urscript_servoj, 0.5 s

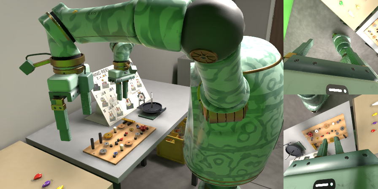R joints 117 34 -103 114 -103 94 -100, 413 -108 259, 3 7 -100, 51 85 7, 22. L joints -3 132 18 105 164 -103 55, 391 372 401, 0 0 -100, 0 -100 0, 110. Torso joints 364. Base. Camera 148 848 670, 17 -91 -38, -98 -17 -4
servoj([2.0362, 0.6009, -1.7933, 1.9898, -1.8030, 1.6393, -1.7526]) # right
rq_move(204) # right
servoj([-0.0526, 2.3111, 0.3198, 1.8274, 2.8615, -1.7897, 0.9635]) # left
rq_move(0) # left
set_torso([0.364])
set_base([0.000, 0.000, 0.0000])

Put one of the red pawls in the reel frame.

servoj([1.9049, 0.7130, -1.8227, 2.0431, -1.9176, 1.5344, -1.3766]) # right
